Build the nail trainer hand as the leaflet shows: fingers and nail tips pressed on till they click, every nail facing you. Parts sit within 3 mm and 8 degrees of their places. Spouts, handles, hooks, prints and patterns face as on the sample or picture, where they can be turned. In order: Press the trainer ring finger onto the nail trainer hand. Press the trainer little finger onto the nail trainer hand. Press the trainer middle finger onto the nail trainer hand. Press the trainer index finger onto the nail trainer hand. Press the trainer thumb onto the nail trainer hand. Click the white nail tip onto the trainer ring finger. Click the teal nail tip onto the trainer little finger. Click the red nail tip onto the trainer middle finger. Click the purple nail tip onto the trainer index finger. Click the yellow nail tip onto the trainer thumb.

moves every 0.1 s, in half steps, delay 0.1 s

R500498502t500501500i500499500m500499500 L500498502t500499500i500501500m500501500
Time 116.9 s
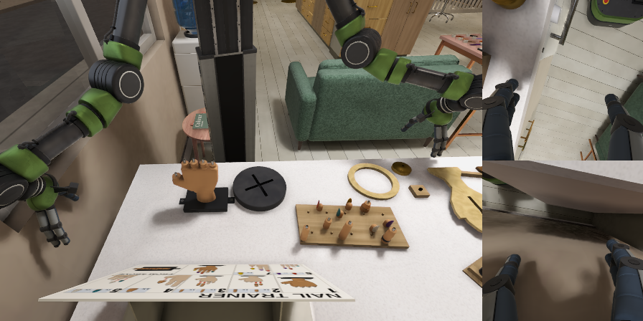C544 R375644340500600500525500403126t500425646i512574647m488574647e417572399 L662644416500600500474500597126t500575645i512426647m488426647e596572447

R496492497498498502500t500509500i500491500m500491500 L504492501498502498500t500491500i500509500m500509500
R492480489491498503500t500512500i500488500m500488500 L511482496497504495500t500488500i500512500m500512500
R485466479481498507500t500511499i500489499m500489499 L516468488493510493500t500489500i500511500m500511500
R478458472470502511500t500510499i500490499m500490499 L522458479492516489500t500489500i500511500m500511500
R479460470457512513500t500511500i500489500m500489500 L521454469488526488500t500489500i500511500m500511500
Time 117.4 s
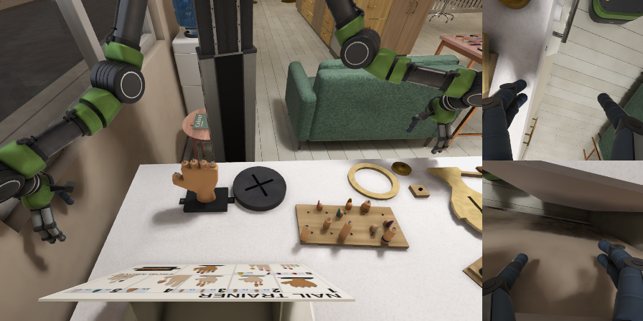C544 R374640337498600494526495404105t500438646i512560647m488560647e417573400 L664641414503600498478503597106t500562646i512439647m488439647e596572447

R482468473449526512500t500512500i500488500m500488500 L517454456486536486500t500489500i500511500m500511500
R491474480444540507500t500512500i500488500m500488500 L505460444488548488500t500489500i500511500m500511500
R500478490443554501500t500512500i500488500m500488500 L491468432489560490500t500489500i500511500m500511500
R510478502448564496500t500512500i500488500m500488500 L474476423493568493500t500489500i500511500m500511500
R520476511456574487500t500512500i500488500m500488500 L461478417495572495500t500489500i500512500m500512500
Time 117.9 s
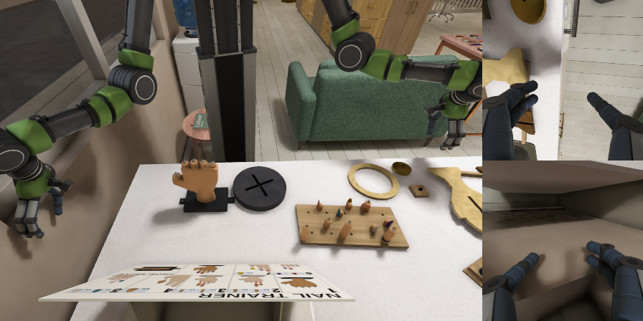C544 R371634331485591461504461408069t500456645i512542647m488542647e421580411 L666632403508599487509512599072t500545646i512456647m488456647e592574446

R529476521467578480500t500512500i500488500m500488500 L449480413498574500500t500489500i500512500m500512500
R534478530476580474500t500512500i500488500m500488500 L440478409500574500500t500488500i500512500m500512500
R539480537480582470500t500512500i500488500m500488500 L432478408502574502500t500488500i500512500m500512500
R540484541483582469500t500505499i500496499m500496499 L426480407502574502500t500491500
R539486545483582467500t500515495i500488497m500488497 L422482408502574502500t500490497i500508498m500508498
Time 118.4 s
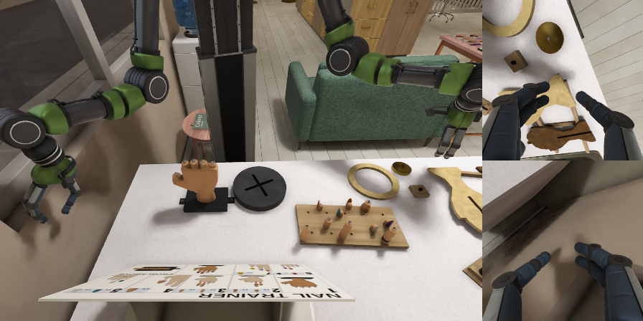C544 R377629336473585454450447432034t500474646i512525647m488525647e426586423 L654628384501599484558512580036t500527646i512474647m488474647e585576442

R539486547483580467500t500504499i500497499m500497499 L421484410502574500500t500496500i500504500m500504500
R541484549483580465500t500512497i500491498m500491498 L419486412502574500500t500491497i500507498m500507498
R540480551486580463500t500495502i500503501m500503501 L417488414502574498500t500482493i500514495m500514495
R540476551490580462500t500504500i500496500m500496500 L417488414502574498500t500497500i500503500m500503500
R540472553495578459500t500494503i500503502m500503502 L415488413500574498500t500507503i500496502m500496502
